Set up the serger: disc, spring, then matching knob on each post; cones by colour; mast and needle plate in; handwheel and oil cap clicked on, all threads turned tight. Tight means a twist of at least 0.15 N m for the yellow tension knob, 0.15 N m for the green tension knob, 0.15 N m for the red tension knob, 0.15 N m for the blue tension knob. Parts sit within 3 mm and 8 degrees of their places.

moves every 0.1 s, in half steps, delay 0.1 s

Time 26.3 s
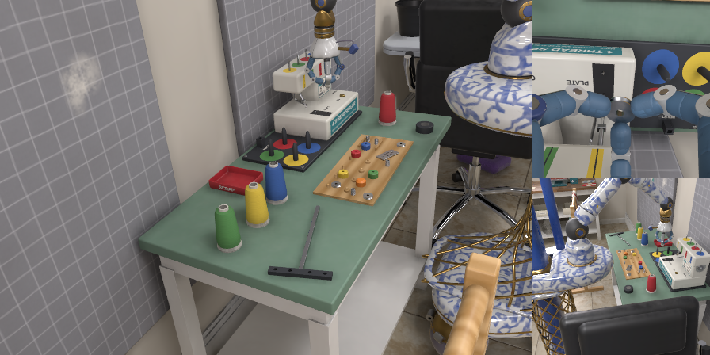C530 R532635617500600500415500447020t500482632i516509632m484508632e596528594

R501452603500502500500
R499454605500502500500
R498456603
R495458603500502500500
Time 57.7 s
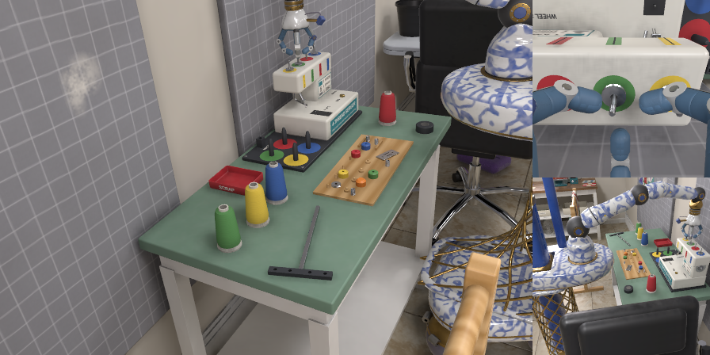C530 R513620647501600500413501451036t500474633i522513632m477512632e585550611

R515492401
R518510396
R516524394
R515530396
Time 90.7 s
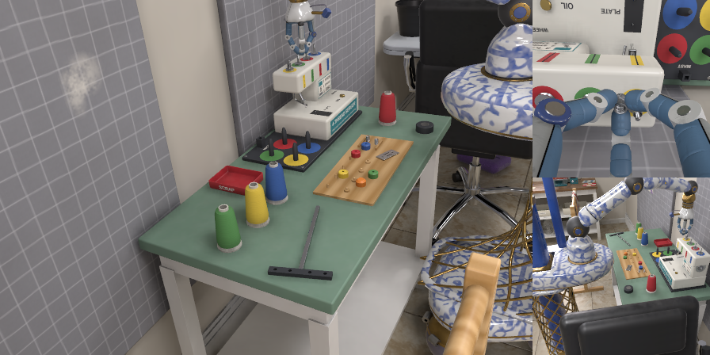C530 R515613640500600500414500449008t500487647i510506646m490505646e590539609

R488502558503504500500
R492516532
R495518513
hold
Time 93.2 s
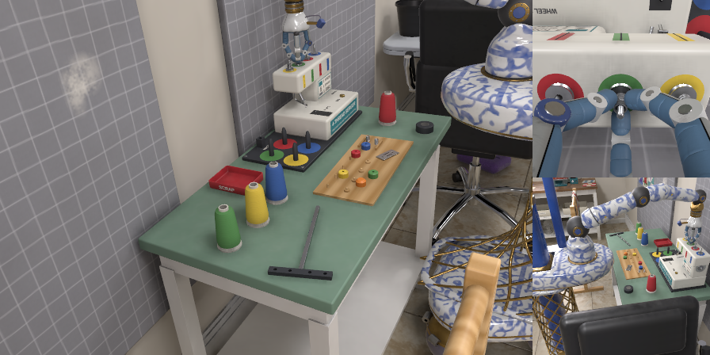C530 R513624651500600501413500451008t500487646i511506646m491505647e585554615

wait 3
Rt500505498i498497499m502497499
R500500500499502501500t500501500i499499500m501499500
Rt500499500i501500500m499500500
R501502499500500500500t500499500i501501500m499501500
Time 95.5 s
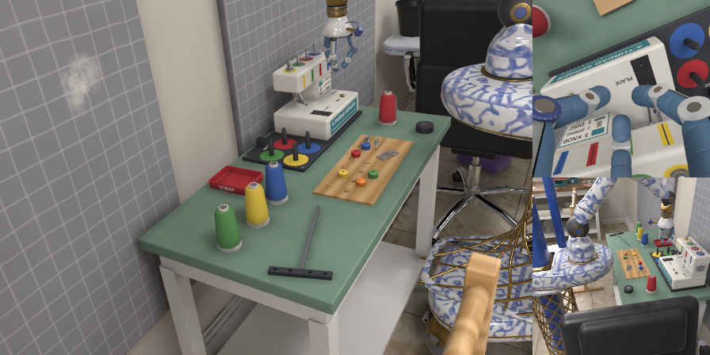C530 R544626622500600500400500490023t500480647i517510647m483510647e607518599

R558576448499530499500
R553580451500528500500
R545588460500526500500
R538592467500522500500
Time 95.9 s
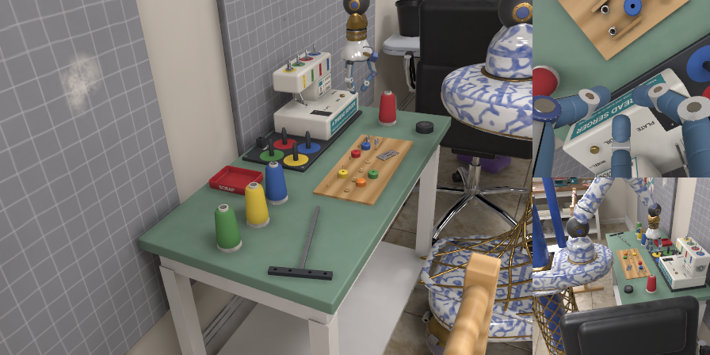C530 R556642611500600500401500512023t500480647i517510647m483510647e605517595

R526590478500518500500
R516580485500514500500
R507562493
R501542499
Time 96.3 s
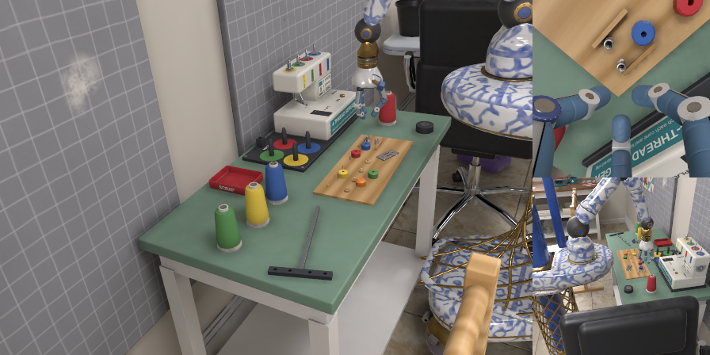C530 R561661606500600500403500526023t500480647i517510647m483510647e596525594

R501520501500500500500
hold
R500500500
hold
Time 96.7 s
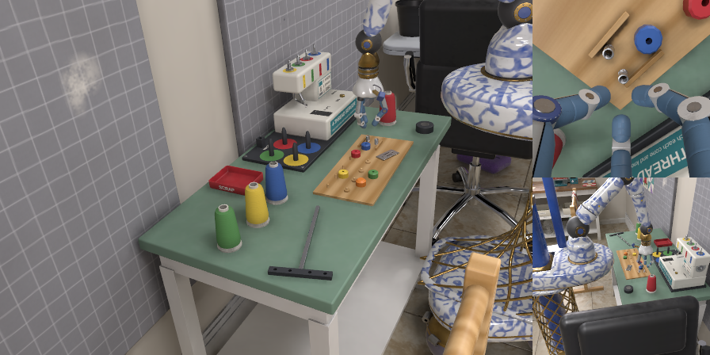C530 R562667606500600500404500527023t500480647i517510647m483510647e592529595

Rt500501500m501500500
R502506496
R503516492
R503526492
R500532494
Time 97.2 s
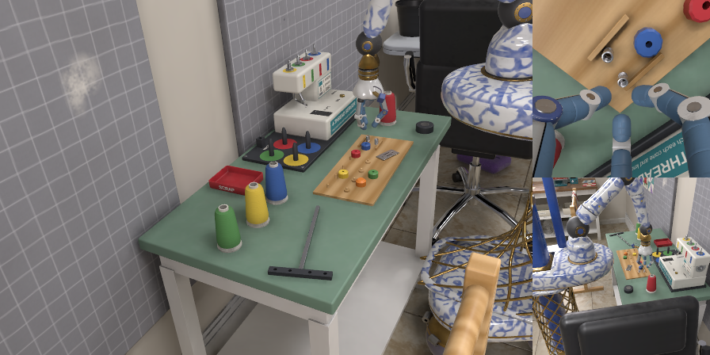C530 R562668605500600500404500527022t500481647i517510647m484510647e591531595

R499534499
R500534500
R500526500
R500516500
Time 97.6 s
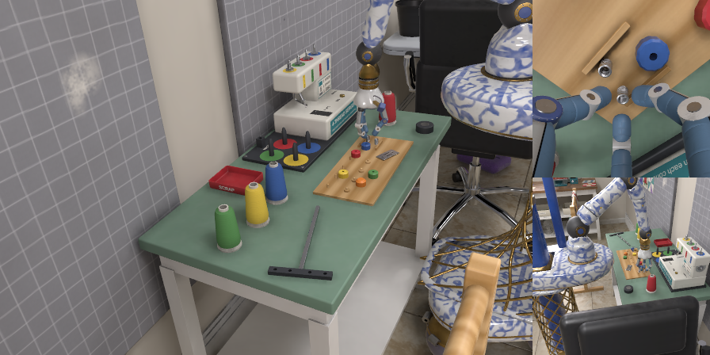C530 R562675604500600500404500527022t500481647i517510647m484510647e587536596

R501508499
hold
hold
hold
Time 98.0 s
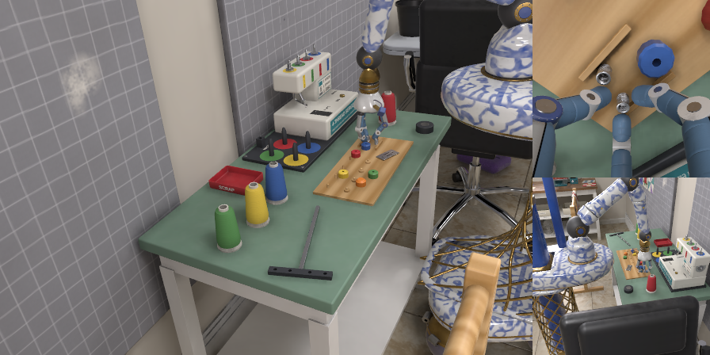C530 R562678604500600500404500527022t500481647i517510647m484510647e586538596

Rt500505500i495497500m504497500
hold
Rt500505500i495497500m502498500
Rt500505500i495497499m500500499
R500500500t500505500i495497500
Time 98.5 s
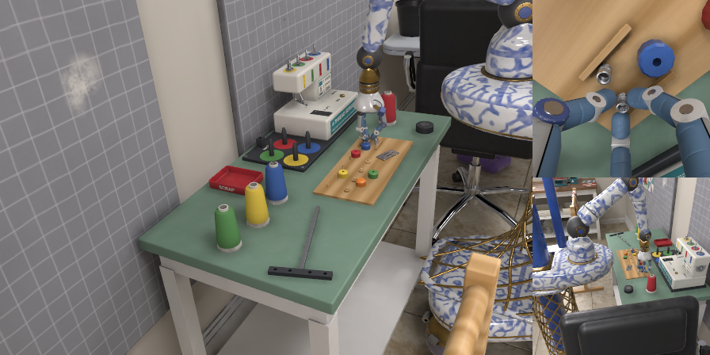C530 R562678604500600500404500527013t500487647i512507647m485508647e586538596

Rt500505500i495497500
Rt500501499i499500499m502499499
Rt500503498i495498497m507496497
Rt500504497i493497495m510495495
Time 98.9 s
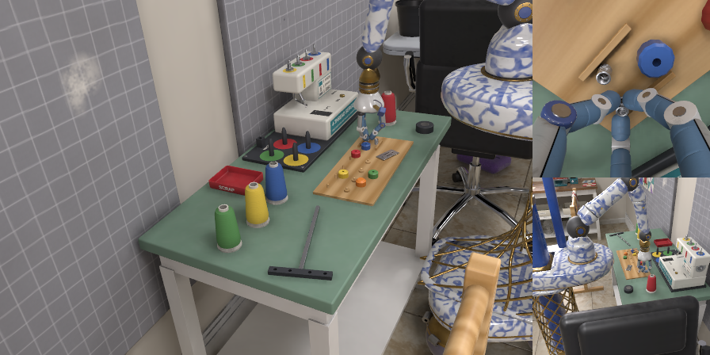C530 R562678604500600500404500527009t500490647i509505647m484508647e586538596

Rt500503498i494498497m508496497
R500490500t500502499i496499498m507497498
R500474500m506498498
R497452506500498500500m506497497
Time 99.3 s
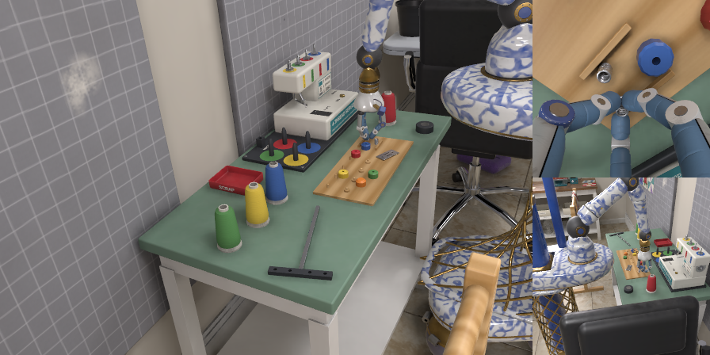C530 R562676604500600500404500527008t500491646i509505646m485508647e586537596

R493434512500494500500
R482418525500488500500
R470410539499482499500t500503499i494499498m507497497e545452507
R463410551499476499500i493499497m508496497
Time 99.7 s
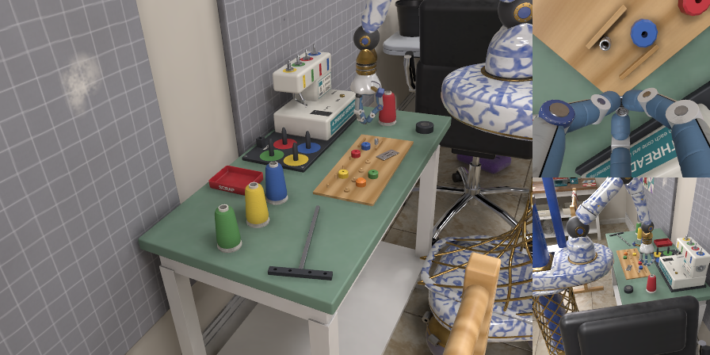C530 R560662608500600500402500521008t500490646i509505646m486508646e594528596

R459416558500474500500t500504498m508496496
R455420564500472500500
R453422566500470500500
R451424568500470500500
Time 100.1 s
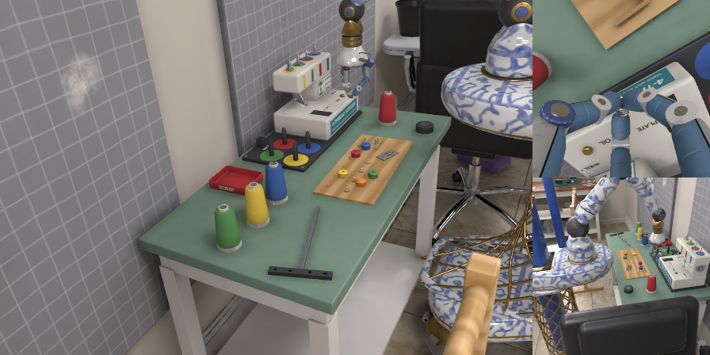C530 R551644620500600500400500502007t500491646i509505646m486508646e602522599

R451428571500470500500
R450430572500468500500
R448434573500468500500
R445436576501470501500
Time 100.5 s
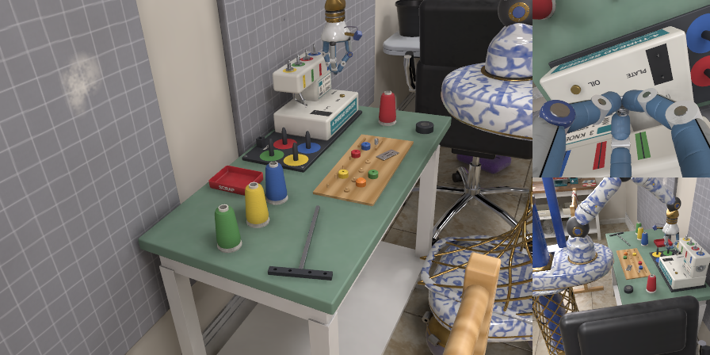C530 R541628635500600500402500479007t500491646i509505646m486508646e604523606

R445440576501472501500
R444444577500474500500
R442448579500476500500
R447462572501480501500
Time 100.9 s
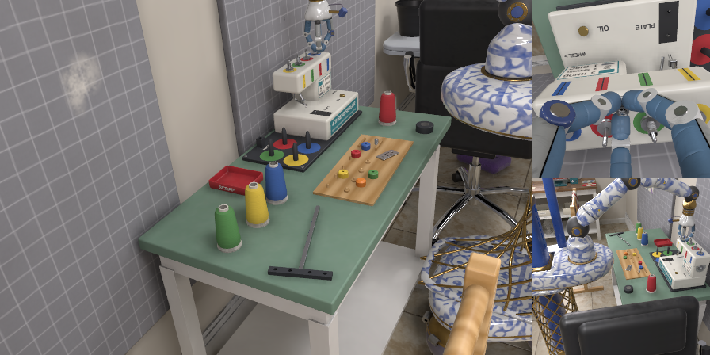C530 R529615651500600499408500460007t500491646i509505646m486508646e600531614

R454478562501486501500
R467498544501492501500
R481516526501496501500
R491520511t500501500i493500497m507497497
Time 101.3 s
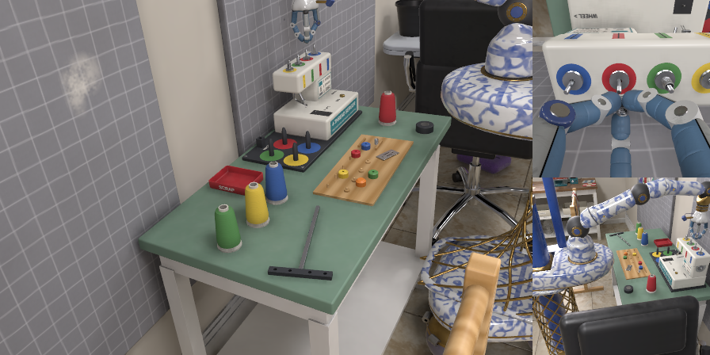C530 R521612663500600499412500452007t500491646i509505646m486508646e591548620

R497512503i495500498m506497498
Rt500501500
Rm507497497
hold
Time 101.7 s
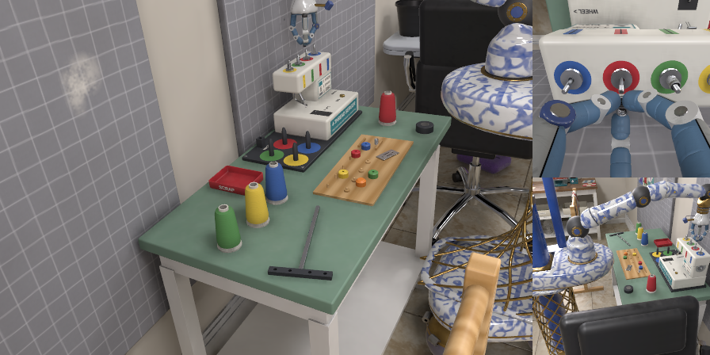C530 R521614663500600500412500452008t500490647i509505646m485508647e590552621

R501502499
R506504497
R509504497
R506506497
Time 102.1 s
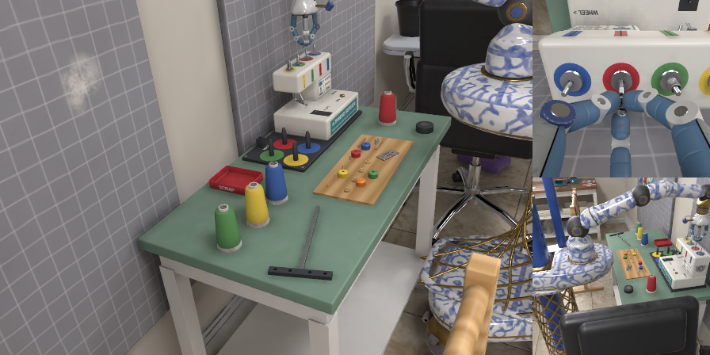C530 R521614663500600500412500452008t500490647i509505646m486508647e591550621

R501510499
R501510499
R500510500
R500508500m507497496
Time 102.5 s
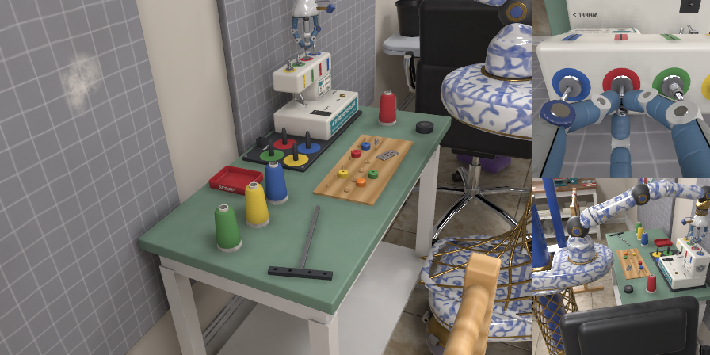C530 R522616663500600500412500452008t500490647i509505646m486508647e591549621

R500510500
R500510500m507497497
R500510500
R500510500
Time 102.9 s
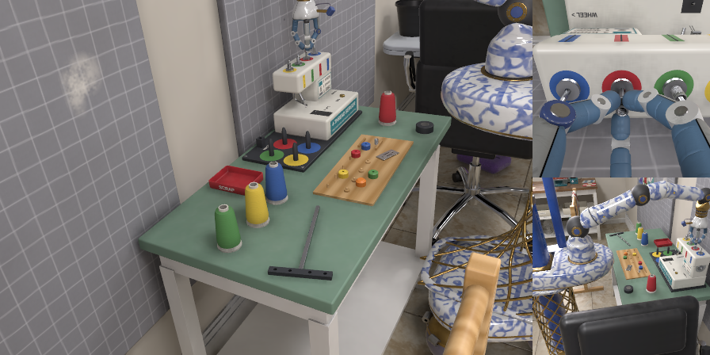C530 R522618663500600500412499452008t500490647i509505646m486508646e591549621

R501512499
R501512499
R500510500
R500510500
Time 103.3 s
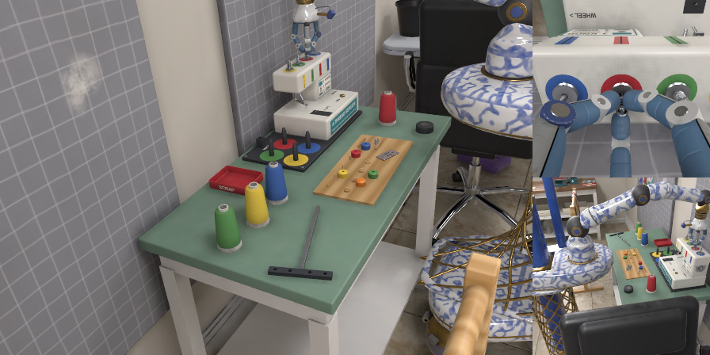C530 R522621663500600500412499452008t500490647i509505646m486508647e591549621

R500510500
R500510500
R500508500
hold
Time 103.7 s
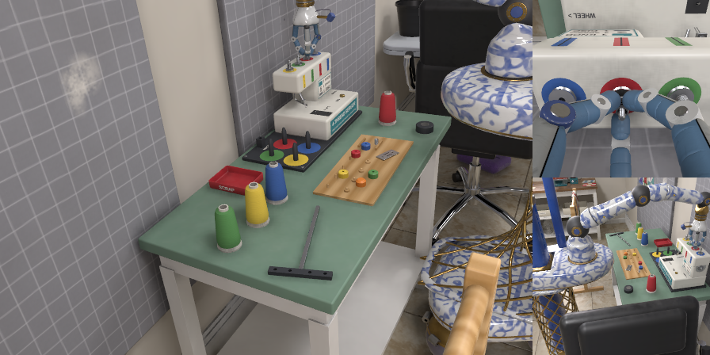C530 R522623663500600500412500452008t500490647i509505646m486508647e591550621

hold
Ri496500498m505498498
Rt500500499i499500499m502499499
Rt500499500i501500500m499500500
Rt500498500i501501500m499501500
Rt500498500i501501500m498501500
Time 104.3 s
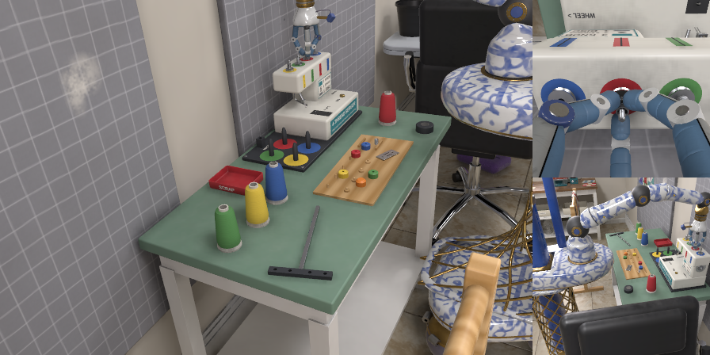C530 R522623663499600500412499452010t500490646i510505646m485508647e591550621

R500496500t500497500i502502500m498501500
R500482500t500493500i505503500m495503500
R501466499t500491500i507504500m495503500
R510458488m497502500
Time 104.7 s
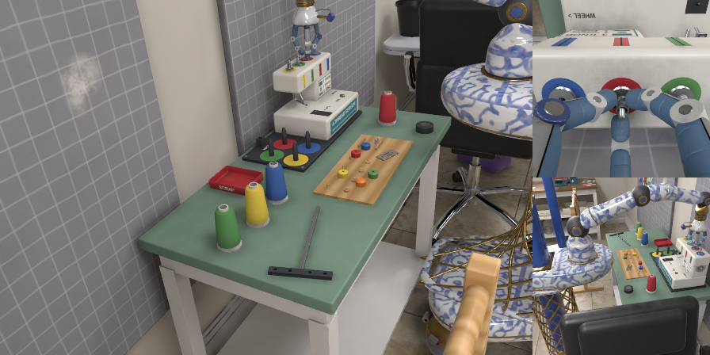C530 R522622663500600500412500452016t500486646i512507646m482509647e591550621

R521458472500504500500m501501500
R537476449500508500500m502499500
R549500429499510499500m502499500
R558522418499512499500
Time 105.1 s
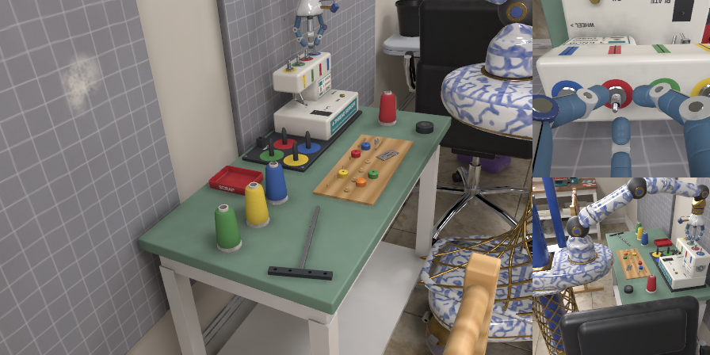C530 R526615657499600500411499454027t500479646i518510646m481511647e596539618

R561536416499514499500
R562546414499516499500
R561552416499516499500
R558556418499518499500
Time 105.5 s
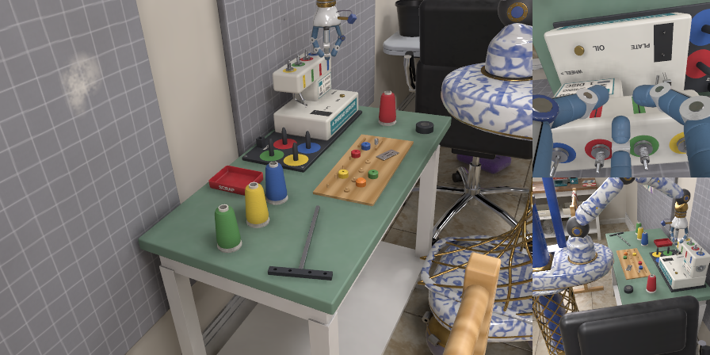C530 R538622640499600500407499463026t500479646i518510646m482510647e604524609

R558560421499518499500
R556562423499518499500
R556564423499516499500
R555566424499516499500
